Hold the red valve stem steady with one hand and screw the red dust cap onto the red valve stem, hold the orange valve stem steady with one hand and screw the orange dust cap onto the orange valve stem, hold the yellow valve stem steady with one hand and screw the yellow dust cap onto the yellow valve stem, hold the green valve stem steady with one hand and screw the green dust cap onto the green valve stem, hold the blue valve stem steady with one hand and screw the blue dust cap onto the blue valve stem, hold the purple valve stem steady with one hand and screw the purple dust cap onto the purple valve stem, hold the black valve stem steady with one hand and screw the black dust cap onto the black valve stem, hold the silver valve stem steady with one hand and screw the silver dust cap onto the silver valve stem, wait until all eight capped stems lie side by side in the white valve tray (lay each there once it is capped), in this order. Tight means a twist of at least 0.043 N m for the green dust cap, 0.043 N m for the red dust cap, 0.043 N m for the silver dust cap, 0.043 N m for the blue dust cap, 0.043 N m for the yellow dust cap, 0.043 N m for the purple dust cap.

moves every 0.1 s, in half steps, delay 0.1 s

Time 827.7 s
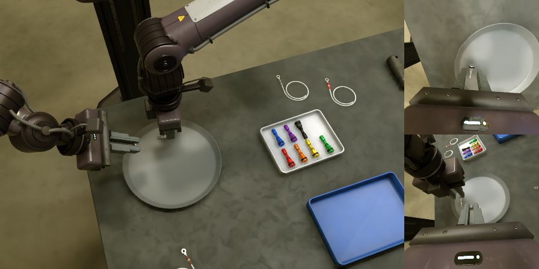C561 R469679341569568524514519403009e359596357 L484696360500600500517500402026e545597388

hold
L502500502
hold
hold
L502502502500502500500
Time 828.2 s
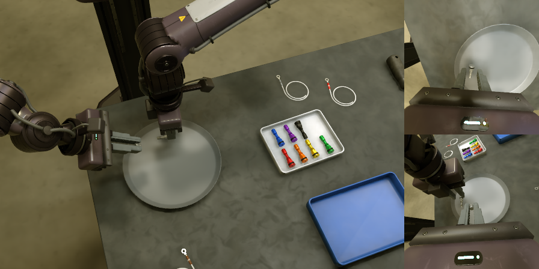C561 R469679341569568524514519403009e359596357 L484696360500600500517500402026e546597388

L502506502500504500500
L504512503500506500500
L506520503500506500500
L504524503500504500500
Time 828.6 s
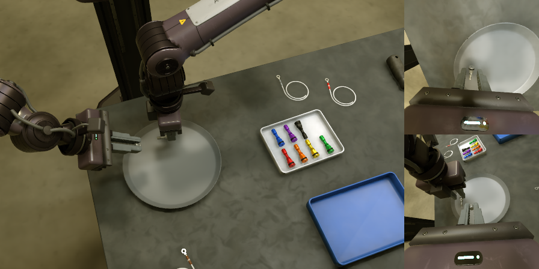C561 R469679341569568524514519403009e359596357 L485699360500600500514500401026e545599388

L502524502500504500500
L502518502
L501510504500500500474
L501504504
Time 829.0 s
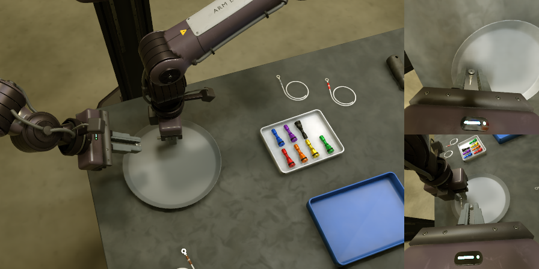C561 R469679341569568524514519403009e359596357 L485703360500600501512500401026e545601388

hold
hold
hold
hold
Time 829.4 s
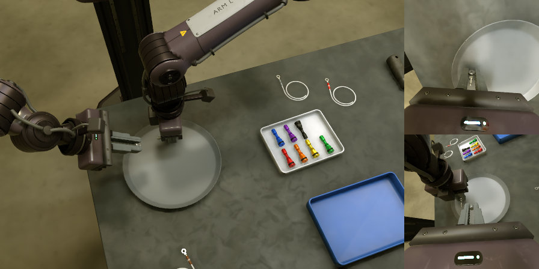C561 R469679341569568524514519403009e359596357 L485703360500600501512500401015e545601388

hold
R505498505492494497500 L500490502
R511498506485486495500 L500480502
R521498510469470490500e514502488 L502466500498500502500
R530496511452454485500e521508485 L504454501497498508500
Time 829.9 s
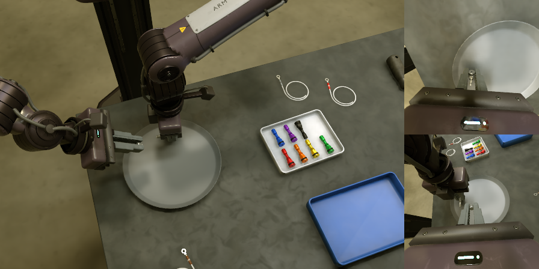C561 R471679342569568523527505404009e361596356 L485699360500600500512500401015e546599388

R540496515438440481500e528498481 L511460498494494523500
R546494516431432478500e538486478 L516476493489490541500e598508568
R546494516439440479500e540482479 L524486488486488558500e614524603
R542494516452452483500 L529488487484486570500
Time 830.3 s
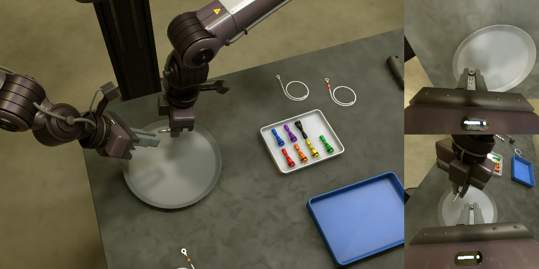C561 R481678345569568523563458435009e368594352 L488693358472596491519497402015e565600403

R538494515462464487500 L533488486485484573500
R538496517475476492500 L540486481486486569500e563548617
R534500516487486496500 L546488482488490555500e536532586
R528504511 L543492485492494533500e516518546
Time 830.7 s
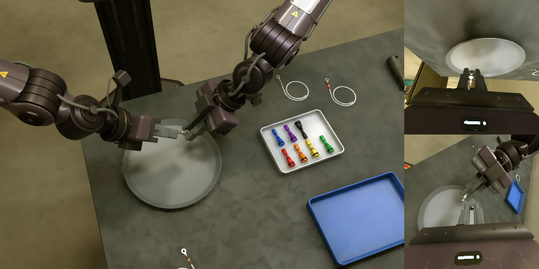C561 R489677348569568523571442460009e376593349 L497690354432570478530499405015e580609429

R521504508 L532496489497496516500
R511504504 L517498497
R504504503 L504498499
R499502504
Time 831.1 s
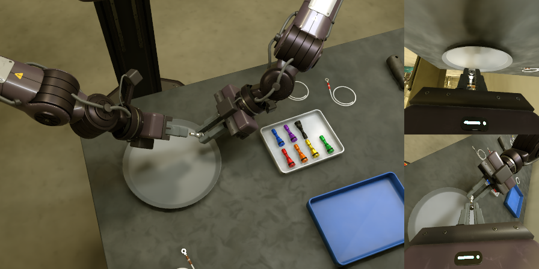C561 R493679349569568523571442460009e379593348 L502690352427564476532500405015e581610432

hold
hold
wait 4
R496498501
L496498501
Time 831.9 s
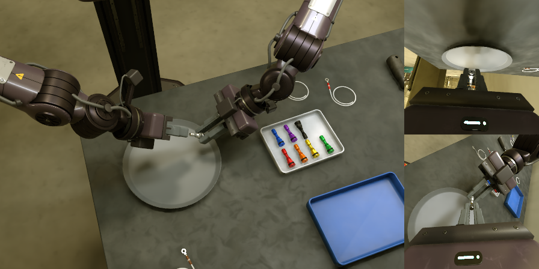C561 R493679349569568523571442460009e379593348 L502690352428565476532500405015e581610432

hold
hold
hold
R502502502
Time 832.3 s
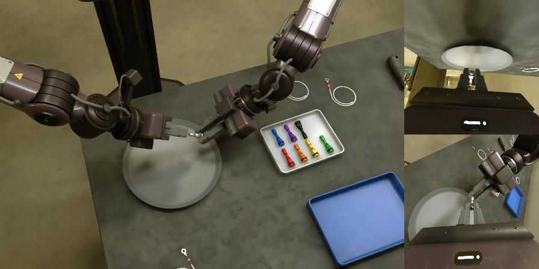C561 R493679349569568524571442460009e379593348 L501690352428565476532500405015e581610432

R506504503500500498500
R507506505 L500500502
R507508505502498500500
R507508505
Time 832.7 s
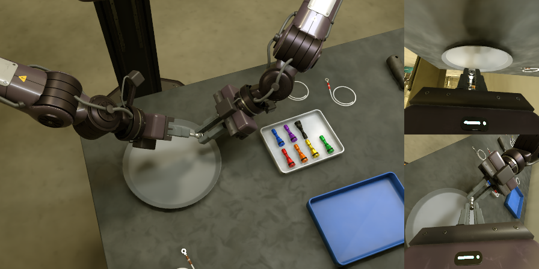C561 R494680350569568525571442460009e381595347 L501690352428565476532500405015e581610432

R506506503
R504504503
R503504505
R503502505
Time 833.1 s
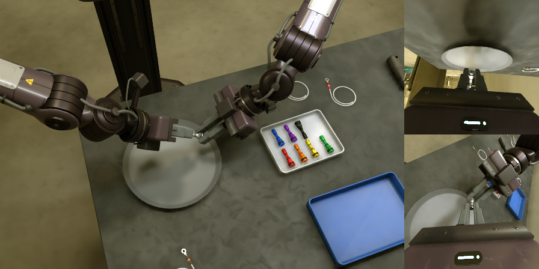C561 R496682350569568525571442460009e382596346 L501690352428565476532500405015e581610432

R502502502
R502500502
R500500502506506501500
R500500502535534510500
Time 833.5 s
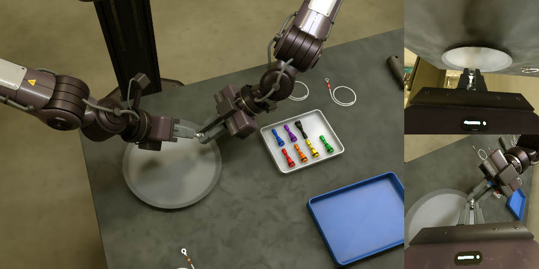C561 R496682351569568525571443458009e383596346 L502690352428565476532500405015e581610432

R500500502565564522500
R500500502579576526500
R500500502581578526500
R500500502580578528500
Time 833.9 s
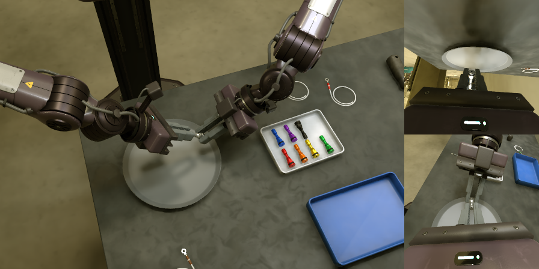C561 R496682350570567525539494408009e379603347 L502690352428565476532500405015e581610432

R500500502580578528500e498526500
R500500502581578526500
R499500504581578526500
R499500504580578528500
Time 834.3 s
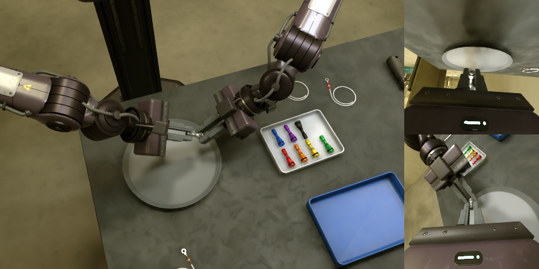C561 R496682350570567524477553419009e377609348 L502690352428565476532500405015e581610432

R501500504580578528500
R501500504581578526500
R499500504583578527500e499526504
R499500504581578526500
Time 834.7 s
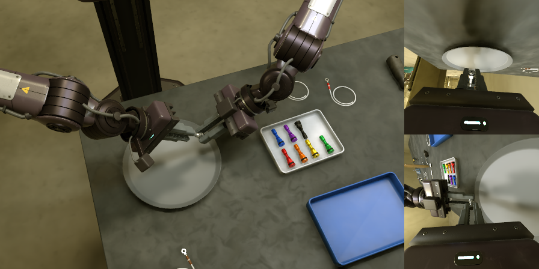C561 R496682350569568524432573490009e376615349 L502690352428565476532500405015e581610432

R501500504581578526500
R501500504581576526500
R501500504581576526500e503526505
R501500504583578527500
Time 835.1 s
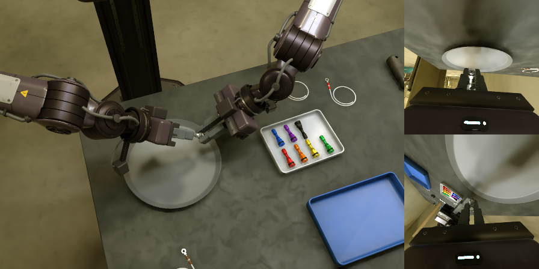C561 R496683350569568524438538569009e375621350 L502690352428565476532500405015e581610432

R501498504581578526500
R501498504581578526500
R501500504581578526500e505522505
R501500504581578526500
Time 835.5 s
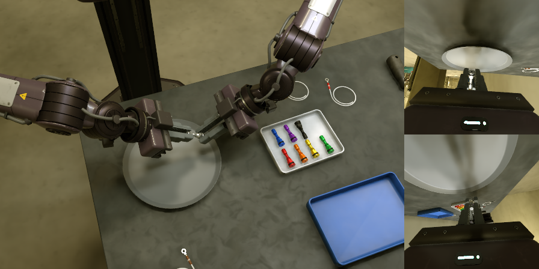C561 R496683350570568524491475596009e375627352 L502690352428565476532500405015e581610432

R501500504583578527500
R501498504581578526500
R501498504581578526500
R501500504581578526500e509522506
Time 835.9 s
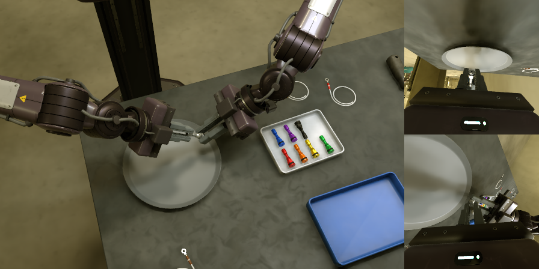C561 R496682351569568524550430552009e376633354 L502690352428565476532500405015e581610432

R502500502575572525500
R502500502546544514500
R502500502516514503500
R500500502502502500500
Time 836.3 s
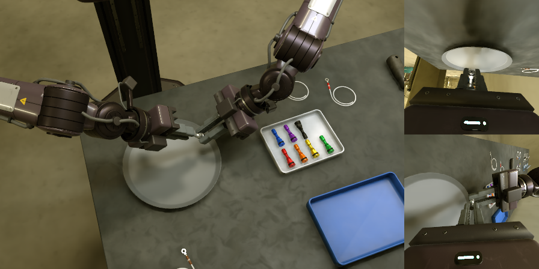C561 R496682351570567525569427504009e376635355 L502690352428565476532500405015e581611432

hold
R501500504500500500514
R501500504500500500508
hold
L496496501
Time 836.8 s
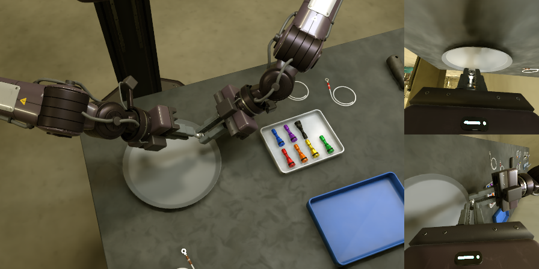C561 R496682351569568524569428503009e376635355 L502690352428565476532500405015e581611432

hold
hold
R498498500492494497500
R498498500464466487500
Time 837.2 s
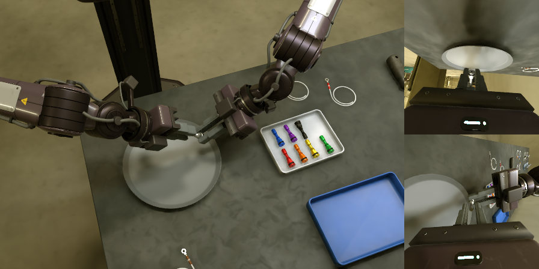C561 R496683351569568524569428505017e376635355 L501690352428565476532500405015e581611432

R498498502435436476500
R498498502422424472500
R496498501420422472500e498470487
R498498502420422472500
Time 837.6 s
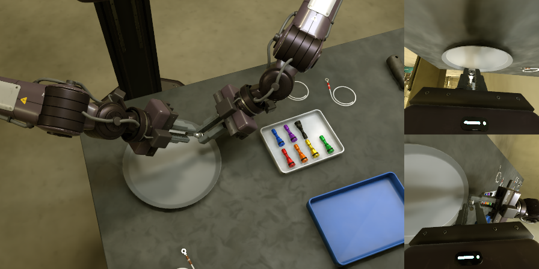C561 R496683351570567525538436566017e375630353 L501690352428565476532500405015e581611432

R498498500420424472500
R498498502419422474500
R496498501417422473500
R498498500418422471500e501474492
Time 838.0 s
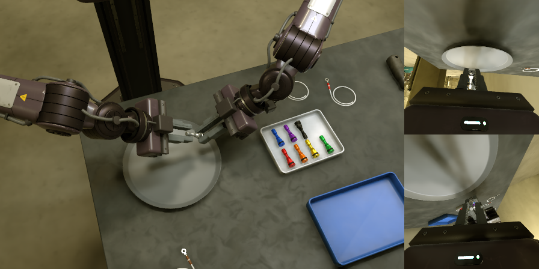C561 R496682351569567525476489597017e375625352 L501690352428565476532500405015e581611432

R498498500420422472500
R498496502420422472500
R498498502420424472500e506474491
R498498502418422471500
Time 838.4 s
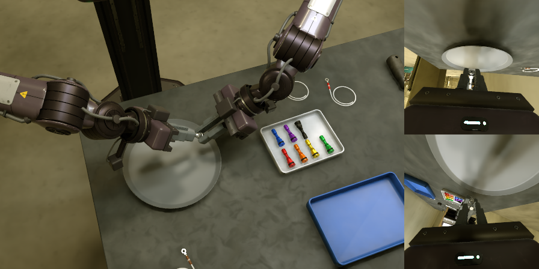C561 R496682350570567525432550554017e375619350 L501690352428565476532500405015e581611432

R498498502418422471500
R497498504420422472500
R498498502419422474500e507472493
R498496502420422472500
